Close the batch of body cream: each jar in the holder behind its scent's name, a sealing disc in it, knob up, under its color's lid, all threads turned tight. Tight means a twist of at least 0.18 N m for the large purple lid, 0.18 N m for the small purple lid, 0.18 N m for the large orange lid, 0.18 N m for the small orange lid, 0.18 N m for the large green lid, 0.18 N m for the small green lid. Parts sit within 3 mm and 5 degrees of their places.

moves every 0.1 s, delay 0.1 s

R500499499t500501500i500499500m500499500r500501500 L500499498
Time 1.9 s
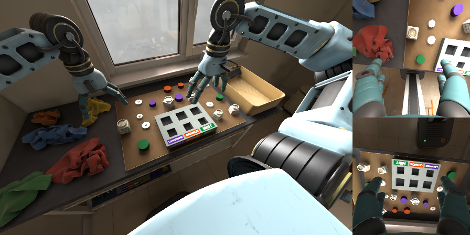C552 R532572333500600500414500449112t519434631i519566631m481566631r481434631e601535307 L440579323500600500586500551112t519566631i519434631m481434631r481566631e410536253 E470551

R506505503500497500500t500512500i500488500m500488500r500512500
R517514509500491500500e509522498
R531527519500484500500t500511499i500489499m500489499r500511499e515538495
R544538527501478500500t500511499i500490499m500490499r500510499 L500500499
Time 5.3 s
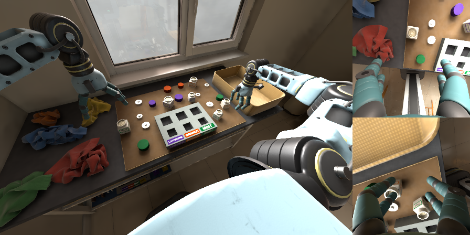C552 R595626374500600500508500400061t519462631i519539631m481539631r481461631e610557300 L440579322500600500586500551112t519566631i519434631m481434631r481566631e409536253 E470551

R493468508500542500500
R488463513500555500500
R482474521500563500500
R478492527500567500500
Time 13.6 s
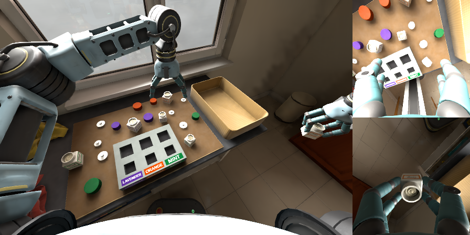C552 R642600312500600500408500540038t519473630i519528631m481527631r481473631e631555237 L496579342500600500600500501112t519566631i519434631m481434631r481566631e435536297 E500551

hold
R484498497500490500500 L484505501500490500500
R467498496500479500500 L468510503500478500500
R445500494500464500500 L446517506500464500500
R429502492500454500500 L430522508500454500500
R419504491500447500500 L420525509500447500500
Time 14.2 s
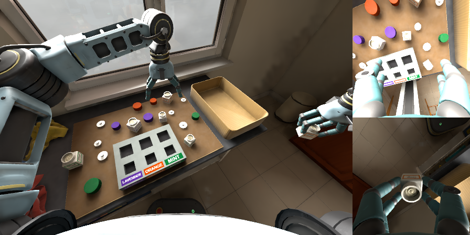C552 R634600311500600500403500524038t519473630i519528631m481527631r481473631e631555235 L489582343500600500598500518112t519566631i519434631m481434631r481566631e428537297 E500551

R415506490500444500500 L417527510500444500500
R414508490500442501500 L416527510500443500500
R414509490500442501500 L417527510500442500500
R414509490500442501500 L421526509500442501500
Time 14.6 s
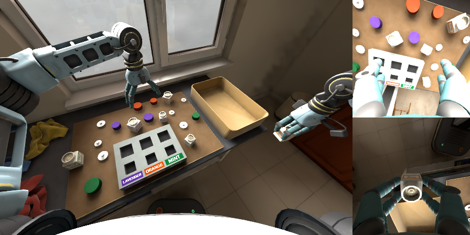C552 R610602309501600500405501468038t519473630i519528631m481527631r481473631e632555236 L465589346500600500573500568112t519566631i519434631m481434631r481566631e412541291 E500551

R414509490499442501500 L426525509500444501500
R413510490499442501500e490483546 L438521507500451501500
R414510490499442501500 L450517506500461501500e485503488
R414511490500442501500 L468511503500475501500e491502492
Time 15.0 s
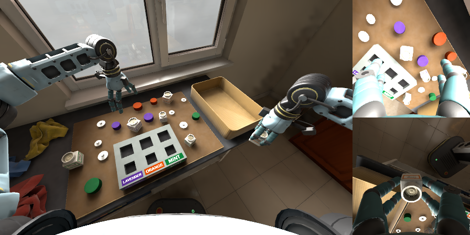C552 R584605307501600500441501419038t519473630i519528631m481527631r481473631e631552246 L442597350500600500522500598112t519566631i519434631m481434631r481566631e402545284 E500551

R415511489500442501500
R415511489500442501500
R415511489499442501500 L498500499
R414512490499442501500
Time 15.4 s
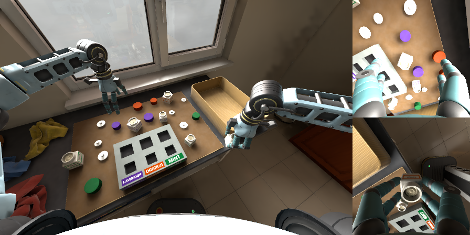C552 R558609304501600500498500400038t519473630i519528631m481527631r481473631e623545265 L435600351500600500500500600112t519566631i519434631m481434631r481566631e399545282 E500551

R413512490499442501500e436493566
R413513490500442501500e429496560
R414513490500442501500e424500552
R414514489500442502500e420507544
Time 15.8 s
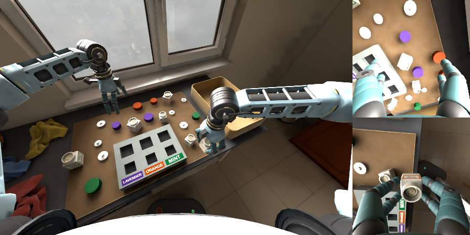C552 R533613302502600500556499417038t519473630i519528631m481527631r481473631e605543286 L434600350500600500500500600112t519566631i519434631m481434631r481566631e399545282 E500551

R414514490500443502500e418509535
R414515489500443502500
R415516490500442502500
R420516490500442501500
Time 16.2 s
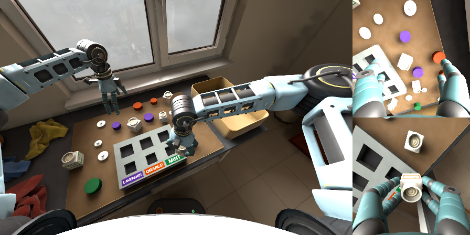C552 R510617299501600500590499457038t519473630i519528631m481527631r481473631e580545298 L435600350500600500500500600112t519566631i519434631m481434631r481566631e400545282 E500551

R427516491500443501500
R440516492500451501500
R454516494500460502500
R471512495501474502500
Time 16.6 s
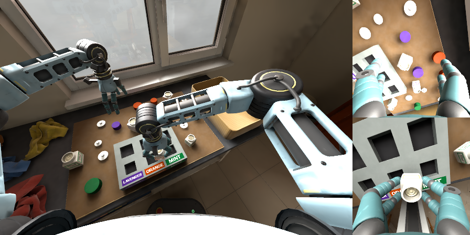C552 R484622297502600499598498522038t519473630i519528631m481527631r481473631e558550301 L435600350500600500500500600112t519566631i519434631m481434631r481566631e400545282 E500551

hold
R494502499
hold
hold
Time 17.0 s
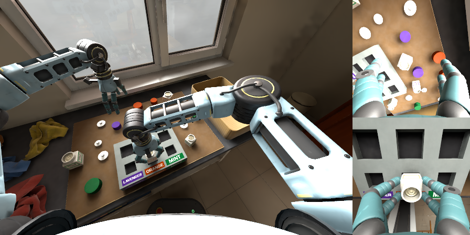C552 R477625296501600500590499543038t519473630i519528631m481527631r481473631e551552300 L435600350500600500500500600112t519566631i519434631m481434631r481566631e400545282 E500551

R500499499
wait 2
R502499499 L502498498
R503499498
hold
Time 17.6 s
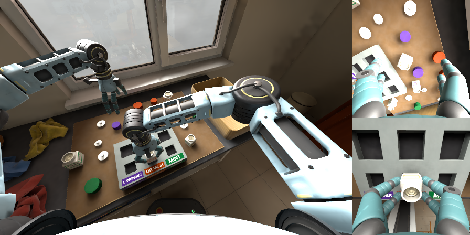C552 R476625296500600500590500543038t519473630i519528631m481527631r481473631e550552300 L435600350500600500500500600112t519566631i519434631m481434631r481566631e400545282 E500551

hold
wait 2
R501500499
R501501498499500500500
R501503497
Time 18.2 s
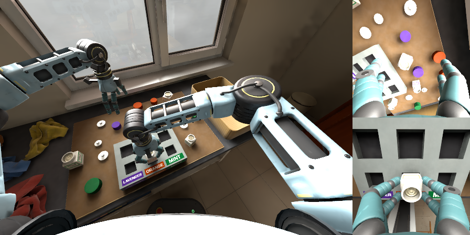C552 R477625296500600500590500543038t519473630i519528631m481527631r481473631e551552300 L435600350500600500500500600112t519566631i519434631m481434631r481566631e400545282 E500551

R500504497
R500506498
R501507498
R501507499
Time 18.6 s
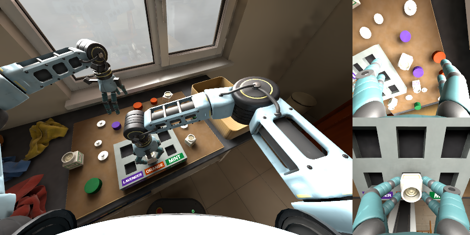C552 R477627295500600499590500543038t519473630i519528631m481527631r481473631e551553300 L435600350500600500500500600112t519566631i519434631m481434631r481566631e400545282 E500551

R501507499
R501507499
R501507499
R501506499
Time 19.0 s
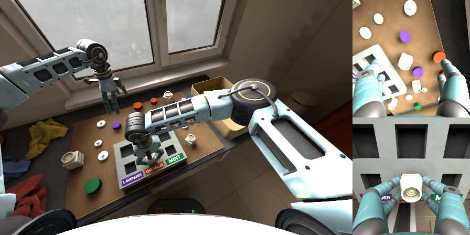C552 R477629295500600499590500543038t519473630i519528631m481527631r481473631e550554300 L435600350500600500500500600112t519566631i519434631m481434631r481566631e400545282 E500551

R501504499
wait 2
R501501499t500513497i500479494m500479494r500521494
Rt500505499i500491498m500491498r500509498
Rt500499500i500501500m500501500r500499500
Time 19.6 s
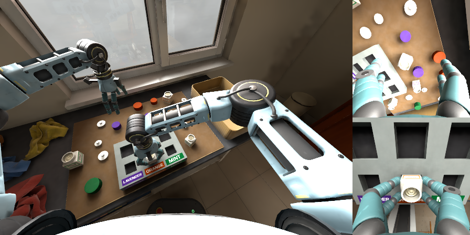C552 R477631295500600500590500543039t519473630i519528631m481528631r481472631e550555300 L435600350500600500500500600112t519566631i519434631m481434631r481566631e400545282 E500551

Rt500497500i500503500m500503500r500497500
Rt500496500i500504500m500504500r500496500
Rt500494500i500506500m500506500r500494500
Ri500504500
Rm500503500r500497500
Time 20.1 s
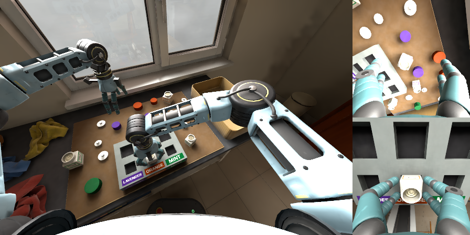C552 R477631295500600500590500543050t519467630i519533631m481533631r481467631e550555300 L435600350500600500500500600112t519566631i519434631m481434631r481566631e400545282 E500551

Rt500499501
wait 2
R501485499500508500500 L492504487500497500500t500490500i500510500m500510500r500490500
R503469499501517501500 L481509475500495499500t500488500i500512500m500512500r500488500
R514453500501528501500 L467515459501492499500t500489500i500511500m500511500r500489500
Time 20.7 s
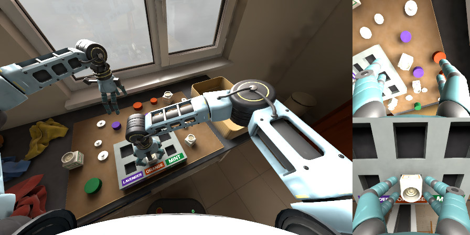C552 R477629295500600499591500540053t519465631i519534631m481534631r481466631e550555300 L434601349500600500499500600105t519560632i519439632m481439632r481561632e399545281 E500551

R528445500501536500500 L457520448500490499500t500489500i500511500m500511500r500489500
R547448502500541500500 L452523440500488500500t500495500i500503500m500503500r500497500
R562455503499544499500 L450525437499487500500t500493500i500511501m500511501r500489501
R573465504499544500500 L449525436499487500500t500497500i500503500m500503500r500497500
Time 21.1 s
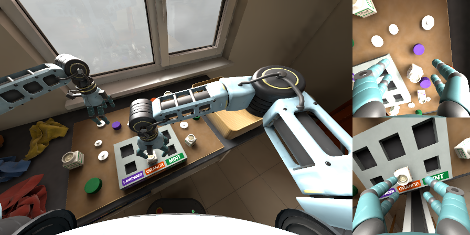C552 R485614296499600501600501505053t519465631i519534631m481534631r481466631e559547301 L421607334501600501489499599084t519549631i519449632m481449632r481551631e388548268 E500551

R578471504499545499500 L448525436499488500500t500497499i500503499m500503499r500497499
R581477504499545499500 L448525436499488500500t500499500
R582481504499545499500e577488471 L448526436499488501500t500489500i500516500m500516500r500484500
R583484504499545499500e576492463 L451525439499487501500t500499500i500501500m500501500r500499500
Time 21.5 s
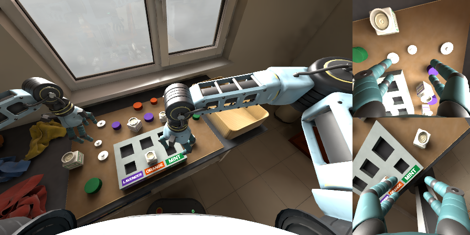C552 R505606297499600500593501464053t519465631i519534631m481534631r481466631e582541298 L407613317501600501477499597076t519545631i519453631m481453631r481547631e378554246 E500551

R583487504499545499500e575496455 L455522444499488501500t500502500i500499500m500499500r500501500
R584489504499545499500e571502448 L462519453499489500500
R583491504499545499500 L470515462499491500500
R579493503499545499500 L481509475e504505474
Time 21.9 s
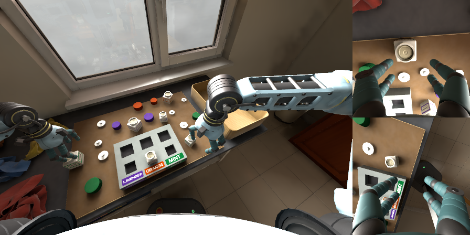C552 R533601300499600501562501422053t519465631i519534631m481534631r481466631e606539285 L391622299501600501464500593072t519545631i519456631m481456631r481544631e377557225 E500551

R573496502499544499500 L490505486
R561500502499538499500
R549503501499531499500
R532504501499520499500
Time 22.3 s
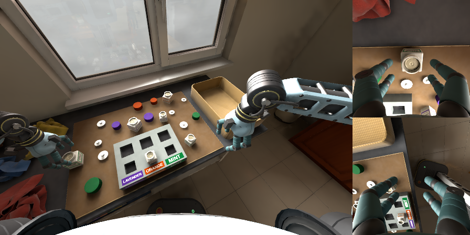C552 R554599301498600500523501403053t519465631i519534631m481534631r481466631e622543268 L387623294501600500460500592073t519545631i519456631m481456631r481545631e378558219 E500551

hold
hold
R503500499500501499500
hold
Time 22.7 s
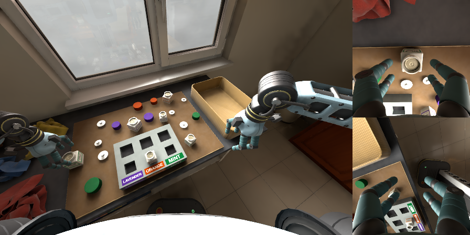C552 R560600301499600500510500400053t519465631i519534631m481534631r481466631e626546261 L387623294501600500460500592073t519545631i519456631m481456631r481545631e378558219 E500551

hold
L500508499t500496500i500504500m500504500r500495500
L499517500501500501500
R500500499 L498525500t500496500i500504500m500504500
L499527500t500495500i500505500m500505500r500495500
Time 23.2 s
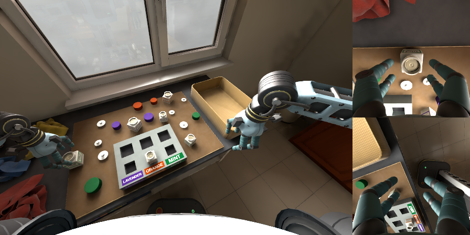C552 R560600301500600500510500400053t519465631i519534631m481534631r481466631e626546261 L387625294500600500460500592068t519542631i519458631m481458631r481542631e378558219 E500551

L500522499t500495500i500505500m500505500r500495500
L500516499t500495500i500505500m500505500r500495500
L500509499t500495500i500505500m500505500r500495500
L500504499500499500500t500495500i500505500m500505500r500495500
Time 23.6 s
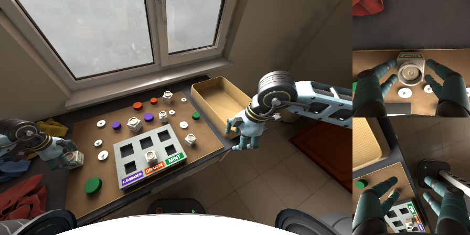C552 R560600301500600500510500400053t519465631i519534631m481534631r481466631e626546261 L387633295500600500460499592057t519537631i519463631m481463631r481537631e378558221 E500551

Lt500495500i500505500m500505500r500495500
Lt500497499i500505499m500505499r500495499
Lt500491498i500515497m500515497r500485497
Lt500485496i500525494m500525494r500476494
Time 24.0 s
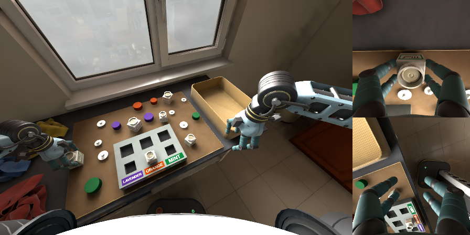C552 R560600301500600500510500400053t519465631i519534631m481534631r481466631e626546261 L387634295500600500459500591053t519534631i519465631m481465631r481534631e378558221 E500551

Lt500483496i500526493m500526493r500474493
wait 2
L512491502500506500500
L525481506500512500500
L543472512500520500500
L557466516500526500500
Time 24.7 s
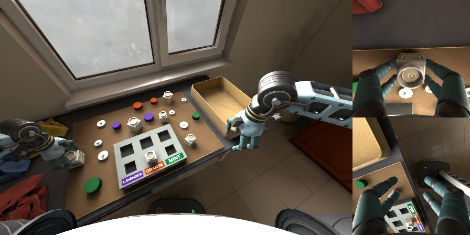C552 R560600301500600500510500400053t519465631i519534631m481534631r481466631e626546261 L389632295500600500463500593050t519532630i519466631m481466631r481533631e378557222 E500551

L568467518500530500500
L573470520500532500500
L576476521500532500500
Re500501500 L577481521500532500500e507489565
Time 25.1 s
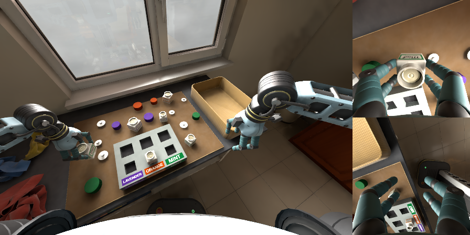C552 R560600301500600500510500400053t519465631i519534631m481534631r481466631e626546261 L407623301500600500491500600050t519532630i519466631m481466631r481533631e377556231 E500551

L579485521500532500500
L579488521500532499500
L579491521500532499500
L580494522500532499500
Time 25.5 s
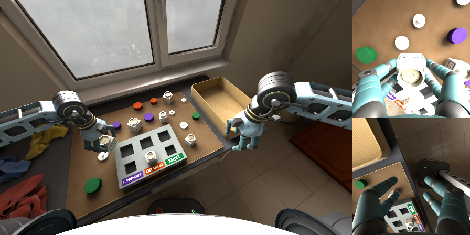C552 R560601301500600500510500400053t519465631i519534631m481534631r481466631e626546261 L431618308499600500525500597050t519532630i519466631m481466631r481533631e380553252 E500551

L580497522500532499500e545489573
Re499496500 L580500522500532499500
L580502522501532499500
L579505522501532499500
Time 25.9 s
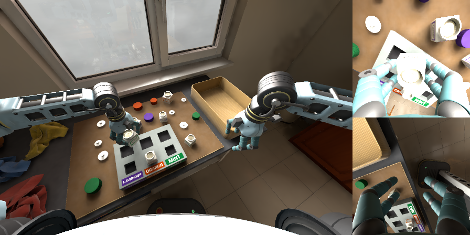C552 R560600301500600500510500400053t519465631i519534631m481534631r481466631e626546261 L455617315499600499556501583050t519532630i519466631m481466631r481533631e392550274 E500551

L575508520501532499500
L568511518501531499500
L556514515501527499500
L542515511501522499500
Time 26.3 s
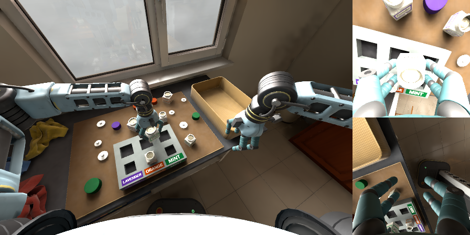C552 R560600301500600500510500400053t519465631i519534631m481534631r481466631e625545261 L478619321499600499581501559050t519532630i519466631m481466631r481533631e410550291 E500551

L526512507501514499500
hold
hold
hold
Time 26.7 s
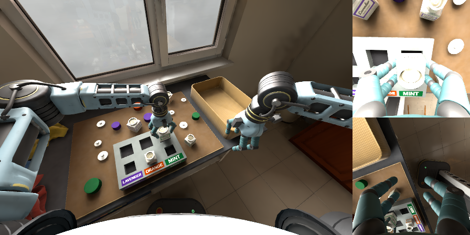C552 R560601301500600500510500400053t519465631i519534631m481534631r481466631e625545261 L488623324499600500590501543050t519532630i519466631m481466631r481533631e419552296 E500551

hold
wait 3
L498499500
hold
hold
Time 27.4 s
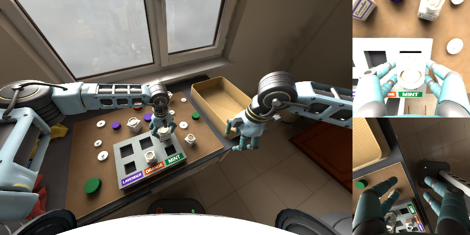C552 R560601301500600500510500400053t519465631i519534631m481534631r481466631e625545261 L489624324500600500591500542050t519532630i519466631m481466631r481533631e420553296 E500551

hold
L499499499
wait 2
L499500499
L498501499
L498502499
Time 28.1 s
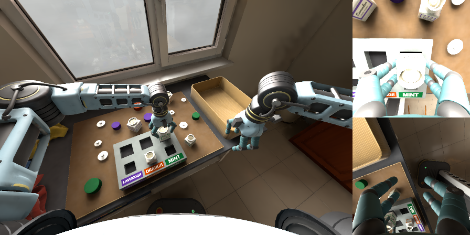C552 R560601301500600500510500400053t519465631i519534631m481534631r481466631e625545261 L489624325500600500591500542050t519532630i519466631m481466631r481533631e419553296 E500551

L498504499
L499505499
L499506499
L500507499
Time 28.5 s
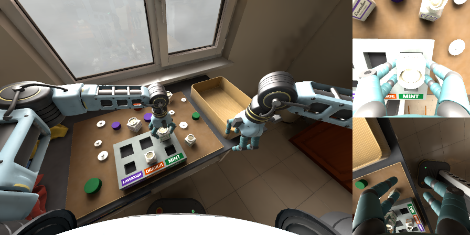C552 R560601301500600500510500400053t519465631i519534631m481534631r481466631e625545261 L488625325500600500591500542050t519532630i519466631m481466631r481533631e419553296 E500551

L500507499
L500507499500501499500
L499507499
L499506499
